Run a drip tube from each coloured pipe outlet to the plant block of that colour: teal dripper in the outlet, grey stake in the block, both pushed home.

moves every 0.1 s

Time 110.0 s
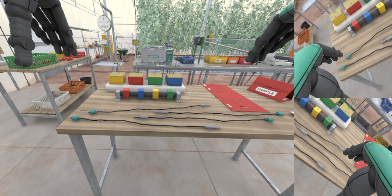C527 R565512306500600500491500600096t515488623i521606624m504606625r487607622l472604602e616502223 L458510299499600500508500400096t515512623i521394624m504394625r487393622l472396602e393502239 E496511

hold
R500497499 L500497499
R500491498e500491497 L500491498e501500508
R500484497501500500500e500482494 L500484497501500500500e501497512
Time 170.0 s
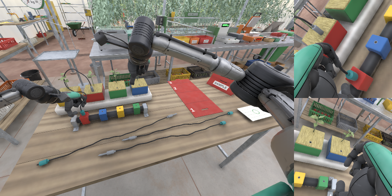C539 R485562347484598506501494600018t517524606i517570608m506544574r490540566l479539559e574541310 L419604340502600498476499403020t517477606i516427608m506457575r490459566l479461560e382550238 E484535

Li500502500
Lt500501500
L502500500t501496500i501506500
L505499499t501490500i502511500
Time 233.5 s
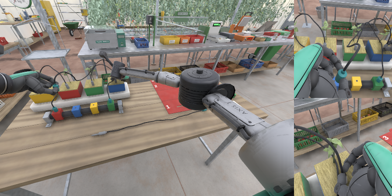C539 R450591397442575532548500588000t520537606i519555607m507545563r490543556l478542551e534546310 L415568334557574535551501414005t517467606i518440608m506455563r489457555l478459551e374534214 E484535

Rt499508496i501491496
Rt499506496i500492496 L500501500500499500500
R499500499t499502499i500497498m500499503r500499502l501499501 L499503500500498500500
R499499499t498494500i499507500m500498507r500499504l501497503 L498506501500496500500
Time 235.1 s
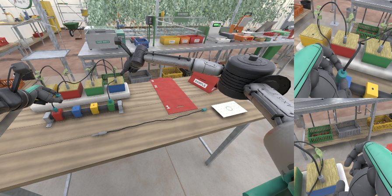C539 R468574389438577516522497597017t517525606i517570607m506543574r490540566l479539559e564537312 L409582338543574552576501435005t517467606i518440608m506455563r489457555l478459551e375536218 E484535

R523493492500481497500 L495511502500492500500
R524493492500481497500 L496511502500492500500
R524494492500481497500 L496511502500492500500
R523495492500481497500 L496511503500493500500
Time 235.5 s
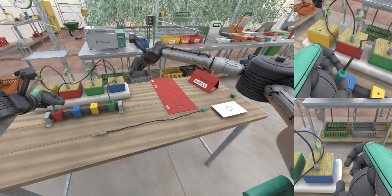C539 R478571385439579500496496600017t517525606i517570607m506543574r490540566l478539560e576536309 L407587339537574556583501444005t517467606i518440608m506455563r489457555l478459551e375538221 E484535

R523494492500481497500 L495511503500493500500
R523493492500481497500e515500494 L495511502500492500500
R522493491500481497500 L496511502500492500500
R522494491500481497500 L497511502500492500500
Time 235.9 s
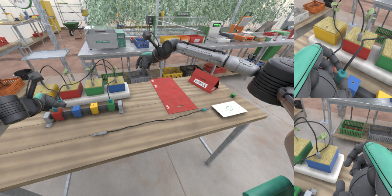C539 R487568381444582486469496595017t517525606i517570607m506543574r490540566l478539560e583537307 L405591340530574560589501454005t517467606i518440608m506455563r489457555l478459551e376540224 E484535

R523494491500481497500 L497511502500492501500e502501509
R523494491500481497500 L498512501500492501500e503501511
R522493492500481497500 L498511501500492500500
R521494492500481496500 L499512500500492500500
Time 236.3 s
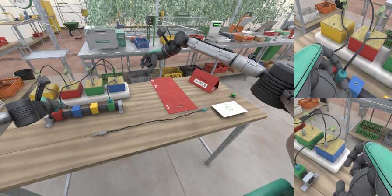C539 R497566378453584473445497584017t517525606i517570607m506543574r490540566l478539560e585538306 L403596341523574563593502464005t517467606i518440608m506455563r489457555l478459551e377541228 E484535

R521494491500481496500 L500512500500492500500
R521494491500481497500 L501512500500492500500
R519494492500484498500 L501510500500493500500
R515495494500488498500 L501508500500495500500
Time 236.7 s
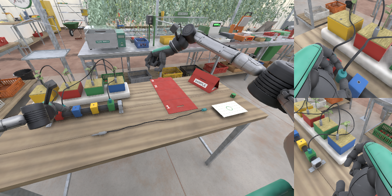C539 R506563374465586463426499567017t517525606i517570607m506543574r490540566l478539560e584538306 L403601341516574565597502475005t517467606i518440608m506455563r489457555l478459551e378543232 E484535

R508497497500493499500
L500501499
R500500499
hold
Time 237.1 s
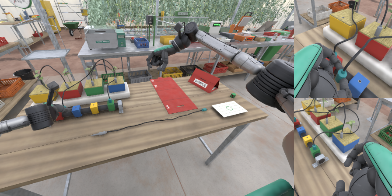C539 R509563373468586461422500562017t517525606i517570607m506543574r490540566l478539560e583538307 L403602341515574566597501477005t517467606i518440608m506455563r489457555l478459551e379543233 E484535

hold
L502500504502500500500
L503501509505500499500
L505503513507500499500
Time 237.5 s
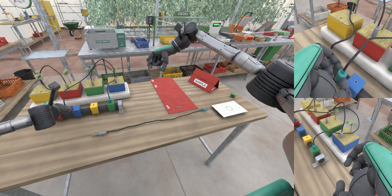C539 R509563373468586461422500562017t517525606i517570607m506543574r490540566l478539560e583538307 L404602343515571569597502477005t517467606i518440608m506455563r489457555l478459551e379544234 E484535

L505503515508500498500
L506503517509500498500
L505503516509500499500e506515508
L505502514508500499500e505516505
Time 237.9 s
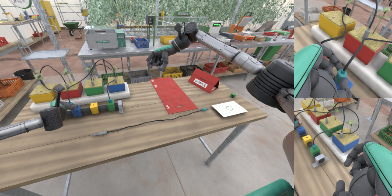C539 R509563373468586461422500562017t517525606i517570607m506543574r490540566l478539560e583538307 L407604351517562577597503477005t517467606i518440608m506455563r489457555l478459551e381549238 E484535

L503502510507500499500t501495498i502509494e504513503
L502502506t501496498i502509495e503510502
L501503502e502508500
L499504500e501507498
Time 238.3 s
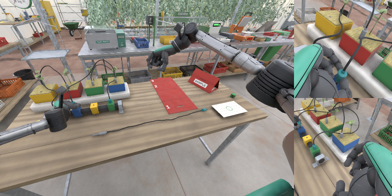C539 R509563373468586461422500562017t517525606i517570607m506543574r490540566l478539560e583538307 L407605353517558579597503477005t518467606i519440607m506455563r489457555l478459551e383553239 E484535

L499504499e501507498
L500505499e501508498
L500506500e501508499
L500504500
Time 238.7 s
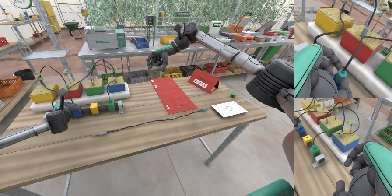C539 R509563373468586461422500562017t517525606i517570607m506543574r490540566l478539560e583538307 L407607353517558580597503477005t518468606i519440607m506455563r489457555l478459551e383556238 E484535

hold
Lt500494497i502510494
Lt500495498i502509495
Lt500496498i501508495
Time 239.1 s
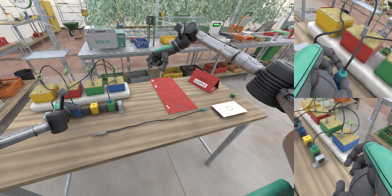C539 R509563373468586461422500562017t517525606i517570607m506543574r490540566l478539560e583538307 L407607353517558580597503477005t518467606i520440607m506455563r489457555l478459551e383557238 E484535

Lt500495498i501509495
L500502500
L500504500e502507499
L500505500t500493497i501510494e502509498
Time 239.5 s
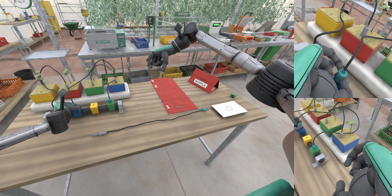C539 R509563373468586461422500562017t517525606i517570607m506543574r490540566l478539560e583538307 L407607353517558580597503477005t519468606i519440607m506455563r489457555l478459551e383558238 E484535

L500506500t499491496i501512493e502509498
L500507501t500489495i502514492e502509499
L500508501t500487494i503516491e502509499
L501509500t500485493i504517489e502509498
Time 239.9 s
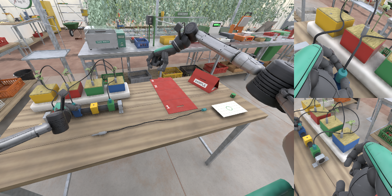C539 R509563373468586461422500562017t517525606i517570607m506543574r490540566l478539560e583538307 L407608354517558580597503477004t520467605i519441607m506455563r489457555l478459551e384560237 E484535

L501509499t500483492i504519488e503508499
hold
hold
L501504499t499484492
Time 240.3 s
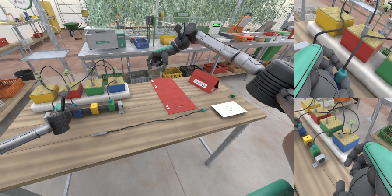C539 R509563373468586461422500562017t517525606i517570607m506543574r490540566l478539560e582538307 L407609354517558580597503477004t520467605i519440607m506455563r489457555l478459551e384562237 E484535

L501501499
L501501499
L501501499
hold
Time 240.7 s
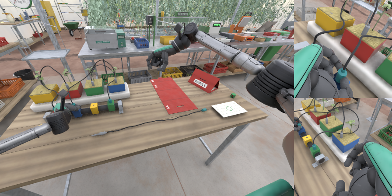C539 R509563373468586461422500562017t517525606i517570607m506543574r490540566l478539560e583538307 L407608353517558580597503477004t519467605i518440607m506455563r489457555l478459551e384562237 E484535

hold
L501500500t500491496i502510494
L501499500499500500500t501500500i500501500
L500498500493499501500t500501500i500499500
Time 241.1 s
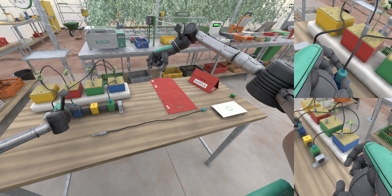C539 R509563373468586461422500562017t517525606i517570607m506543574r490540566l478539560e583538307 L407608353517559579597503477006t520467606i518439608m506455563r489457555l478459551e384562237 E484535

L500496500486499503500t500502500i500499500
L500491500483500504500t500503500i500499499
L500487500482500503500t500503500i500498499
L500486500482500503500t499505500i499495500m500501504r500502504l500501503
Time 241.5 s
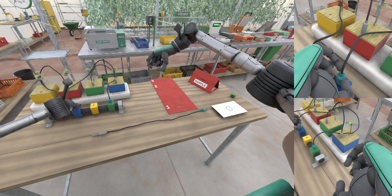C539 R509563373468586461422500562017t517525606i517570607m506543574r490540566l478539560e583538307 L407605353513577562597502477010t520471606i518437607m506455563r489457556l478459551e385558241 E484535

L500487500482500504500t498503500m500502507r500501503
L500492500482500504500m500502507r500502506l501502506e508486519
L500497501482500503500m500500506
L500499500482500503500m500500504r500500502l500500503
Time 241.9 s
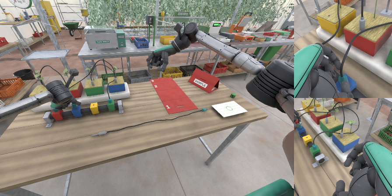C539 R509563373468586461422500562017t517525606i517570607m506543574r490540566l478539560e583538307 L406603352509591540597501477014t518473606i517433608m506456572r490459562l478461557e388552248 E484535

L501499500482500504500m500500503r500500502l501500502
L501499500482500504500l501500502
L501499500482499504500r500500502
L500499500482499504500r500500502
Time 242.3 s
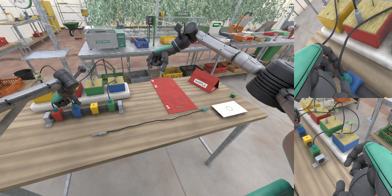C539 R509563373468586461422500562017t517525606i517570607m506543574r490540566l478539560e583538307 L406603351503599516597500477014t518473606i517433608m506457574r490459564l479461559e394550257 E484535

L501499501484500504500
L500499500490500502500
L500500500r500500501
hold
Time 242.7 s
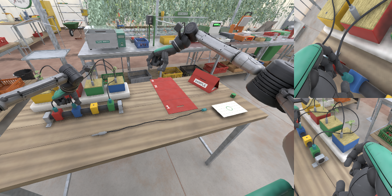C539 R509563373468586461422500562017t517525606i517570607m506543574r490540566l478539560e583538307 L406603351501600503597500477014t518473606i517433608m506457574r490459566l479461559e400549262 E484535

hold
L499500500t500498500i500503500
L498500500t500492500i501508500
Lt500493500i501503499
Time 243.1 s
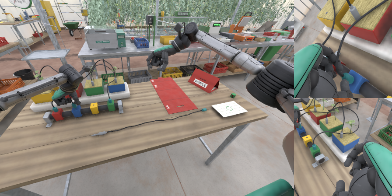C539 R509563373468586461422500562017t517525606i517570607m506543574r490540566l478539560e583538307 L406603351501600504597500477006t518469606i518438608m506457574r490459566l479461559e400549262 E484535

Lt501490496i502509495m500500498r500500498l500500499
Lt500501500i500504500m500500501r500501500l500500501
L500500500t500502501m500500501
L501501500t499501503i499501503r500500501l500500501
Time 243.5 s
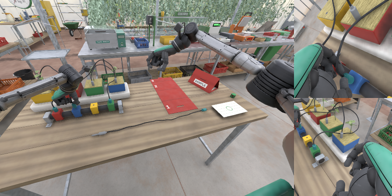C539 R509563373468586461422500562017t517525606i517570607m506543574r490540566l478539560e583538307 L406603351501600504597500477002t518467606i518442607m507457574r490460566l478461560e400549262 E484535

L501503500t500497501i500501501
L501505499t500498499i501503499l501500499
L501506499t501488493i502512493m500500498r500500498l501500498
Lt502486492i503515491m500500497r500500497l501500497
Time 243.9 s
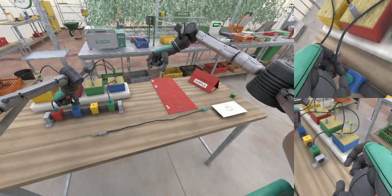C539 R509563373468586461422500562017t517525606i517570607m506543574r490540566l478539560e583538307 L406604351501600504597500477000t518463605i519444607m507457573r490460565l479461559e400549262 E484535

Lm500500497r500500497
Lm500500497r500500497l501500497
Li503512493m500500497r500500497
L500504500t501489495i502511494m500500497r500500497l500500498
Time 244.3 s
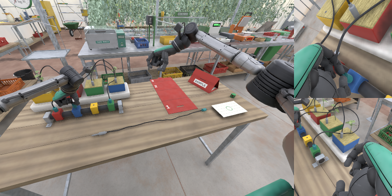C539 R509563373468586461422500562017t517525606i517570607m506543574r490540566l478539560e583538307 L406604351501600504597500477000t518463605i519444607m507457569r490460561l479461555e400549262 E484535

Lt501490495m500500497r500499497l500500498
L500506499t501491496i502510495m500500497l500499498
L501508499t501492496i499509495m500500497r500499497l500499498
L501511500t501493497i498508496m500500497l500499498
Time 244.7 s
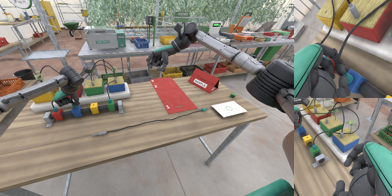C539 R509563373468586461422500562017t517525606i517570607m506543574r490540566l478539560e583538307 L406604351501600505597500477000t517463605i520445607m507457565r490459558l478460553e400550263 E484535

L500514500m500499498r500499498
L500516499l500499499
L499519498498500500500t502490496i502509496m500499499r500498499l500499499
L499521499t502487495i502512495e502504501
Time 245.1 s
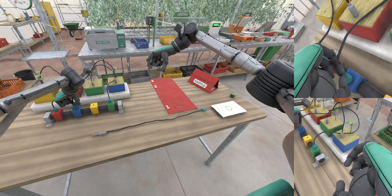C539 R508563373468586461422499562017t517525606i517570607m506543574r490540566l478539560e582538308 L406606352500600505597501477000t517463603i520445605m507455563r490458556l478459551e399550263 E484535

L499523499t502484493i502515493
L500521500t503483493i502515493
L499522500i502516492
L499521500t503483493
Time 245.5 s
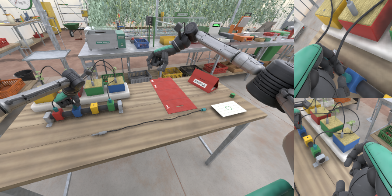C539 R508563373468586461422499562017t517525606i517570607m506543574r490540566l478539560e582538308 L405606352500600506597501477000t516463602i519446604m507455563r490457556l478458551e399550264 E484535

L499516499t504482492
L499510499i503517492
L499505500
L499500499i503516492
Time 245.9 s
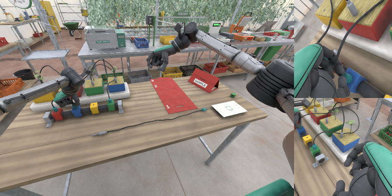C539 R509563373468586461422500562017t517525606i517570607m506543574r490540566l478539560e583538307 L406605351501600504597500477000t516463604i519447606m507455563r490457556l478458551e400550263 E484535

L500500499t503485493i502513493
Lt503487494i502511494
Lt502491496i501508496
Lt502493497i501506497
R501501500501500499500 Lt502494498i501505498r499500500
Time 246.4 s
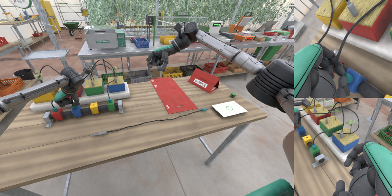C539 R509563373468586461422500562017t517525606i517570607m506543574r490540566l478539560e583538307 L406605351501600504597500477000t516463605i519446607m507455563r490457556l478458551e400549262 E484535

R507504499502501497500 L500501499t501498499i500500499m500500502r499501502l500501501
R514507498504502495500 Lt501505501i499492500m500501507r500501503l500501503
R522511497505504492500e520496489 Lt501510502i498487501m500501507r500502508l501503506
R527514497506505490500 L499499499t501511503i498487502r500501505l501502507
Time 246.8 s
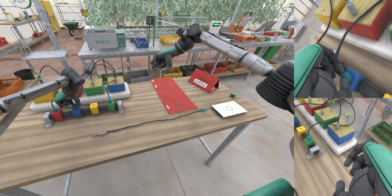C539 R515567373475591467425503566017t517525606i517570607m506543574r490540566l478539560e588538304 L406606351501600503597500477008t517470607i518437607m507456570r490459562l478461556e400550262 E484535

R529514497507505489500 L498497500t500507501i498489501m499500505
R529515496508505488500 L499496500t500502499i500497500r500500502
R529515496508504488500 L500491499m500500503r500500502
R530515497508504489500 L500485495i500501500r500500502
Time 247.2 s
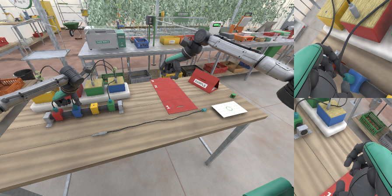C539 R528574372489597479430507571017t517525606i517570607m506543574r490540566l478539560e597537298 L406603350501600503597500477015t517474606i517432608m506457574r490459564l478461559e400549262 E484535

R530515497507505489500 L498478488r500500502
R529515496507505489500 L497473482500501500500
R528515496507505489500 L504477478497505503500
R528516496508505488500 L513485477493509506500e491489492
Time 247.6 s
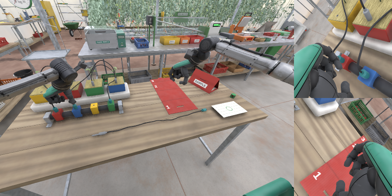C539 R541580371503599490437510577017t517525606i517570607m506543574r490540566l478539560e605538292 L407594343498600501596502473014t517474606i517432608m506457574r490459566l478461559e395546258 E484535

R529516497508505488500 L521496481491512508500
R530516497507504489500 L525505487490514509500
R529516497507504489500 L527510490490514509500
R529517497507505489500 L527510490490514509500
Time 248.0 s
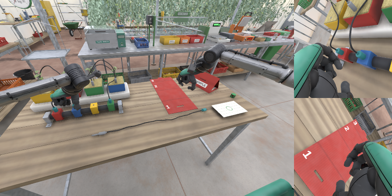C539 R554587370519598500444511582017t517525606i517570607m506543574r490540566l478539560e610539285 L416595336484598489588509454014t517474606i517432608m506457574r490459566l478461559e395544259 E484535

R528516497507505489500 L527510489490514509500
R529515496507505489500 L527510489490514509500
R529516496508505488500 L527511489490514509500
R528516497508505488500 L527511489490514509500
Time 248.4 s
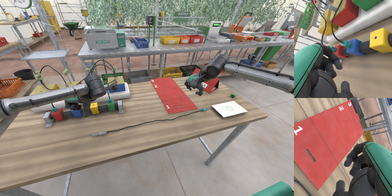C539 R567593369535593509452510587017t517525606i517570607m506543574r490540566l478539560e614540280 L427600332468593480576512436014t517474606i517432608m506457574r490459566l478461559e400545264 E484535

R528517497507504489500 L528510489490515509500e514498511
R529517497507504489500 L527510489490514509500e517492513
R529516497508505489500 L527510489490514509500e520486514
R528516497508505489500 L528510489490514508500e522482514
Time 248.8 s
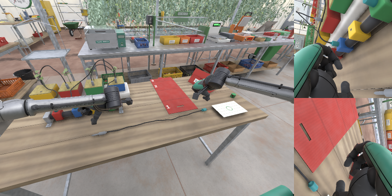C539 R579600368550585516459507591017t517525606i517570607m506543574r490540566l478539560e617541275 L438604327451584476559511420014t517474606i517432608m506457574r490459566l478461559e408542269 E484535

R529517497507505489500 L528511489490514508500e525480514
R528518497507505488500 L526512489490514509500e526487513
R523520498508505488500 L520515491491514509500e522497510
R517523498508504489500 L514520494491514508500
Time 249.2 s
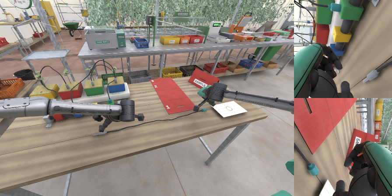C539 R590608368564574520467503594017t517525606i517570607m506543574r490540566l478539560e618542273 L446609323436573476540505409014t517474606i517432608m506457574r490459566l478461559e417537275 E484535

R508523499506503491500 L507521497492512507500
R501520500505503493500 L502518499493509506500e507512503
R499513500503502495500 L500511500496505503500e502509501
hold
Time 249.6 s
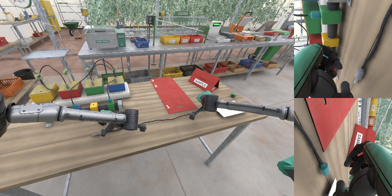C539 R592614368571567522470500595017t517525606i517570607m506543574r490540566l478539560e616545276 L447615322429567478530500404014t517474606i517432608m506457574r490459566l478461559e421541276 E484535

hold
hold
R497510497500501501500e497499505 L499510497501501500500
R493520495 L498520497
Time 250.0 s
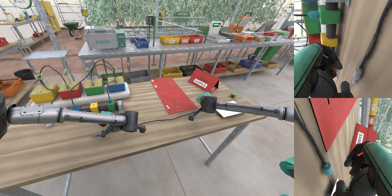C539 R591618367571567521471500596017t517525606i517570607m506543574r490540566l478539560e616545277 L447618322429567479529500404014t517474606i517432608m506457574r490459566l478461559e421542276 E484535

R493523497500501500500 L498522498
R497522498 L499519499
R499515500 L500513499
R500509499 L500509499
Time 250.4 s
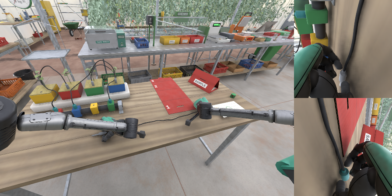C539 R590625366571567521472500596017t517525606i517570607m506543574r490540566l478539560e613548280 L447625322429567479529500404014t517474606i517432608m506457574r490459566l478461559e422546276 E484535

hold
R500502499
R500502500t501499501 Li500501500
hold
Rt501502501i500497501 L499501500t500498501i500503500
R501500500500500500500t501504500i500495500 L498501500t501496501i501505500
